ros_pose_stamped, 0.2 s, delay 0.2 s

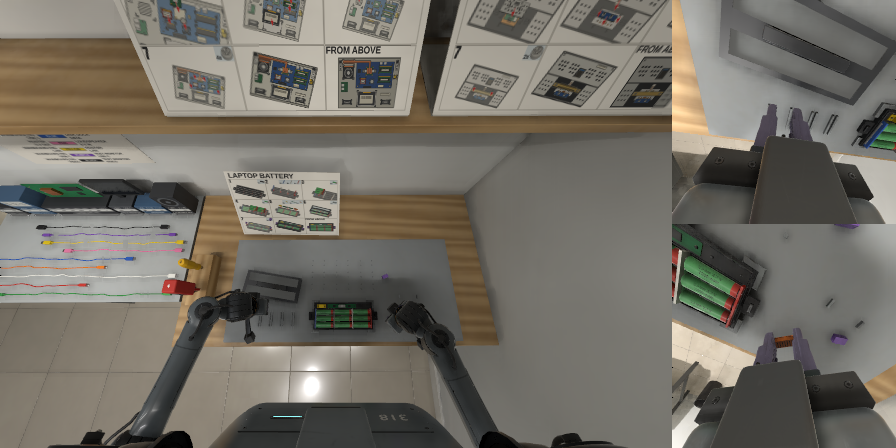R 198 -212 64, 0 0 -100, 68 -73 0, 26. L 226 272 74, 0 0 -100, 1 -100 0, 22. Base. Head 0 69. Camera 216 0 947, 36 0 -93, 0 -100 0
right_pose: {position: {x: 0.1984, y: -0.2116, z: 0.0643}, orientation: {x: 0.931, y: 0.366, z: -0.002, w: 0.000}}
right_gripper: {position: 0.0259}
left_pose: {position: {x: 0.2265, y: 0.2724, z: 0.0744}, orientation: {x: -1.000, y: -0.003, z: 0.000, w: 0.000}}
left_gripper: {position: 0.0219}
base: {forward: 0.0000, left: 0.0000, turn_left: 0.000}
head: {pan: 0.002, tilt: 1.200}

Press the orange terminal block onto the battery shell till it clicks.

right_pose: {position: {x: 0.2336, y: -0.1220, z: 0.0621}, orientation: {x: 0.996, y: 0.090, z: 0.001, w: 0.001}}
right_gripper: {position: 0.0000}
left_pose: {position: {x: 0.2267, y: 0.2723, z: 0.0745}, orientation: {x: -1.000, y: -0.003, z: 0.000, w: 0.000}}
base: {forward: 0.0000, left: -0.0001, turn_left: 0.000}
head: {pan: 0.000, tilt: 1.200}
